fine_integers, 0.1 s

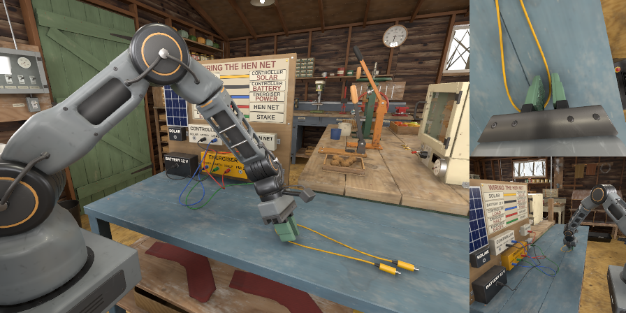R 421 -368 23, -8 -45 -89, -98 18 0, 16. Base. Camera -89 -457 375, 87 41 -28, 43 -90 -1
42109,-36757,2256,17533,-21105,4272,1639,0,0,0

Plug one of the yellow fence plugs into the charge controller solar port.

42101,-36790,2266,17540,-21101,4275,2820,16,0,-2
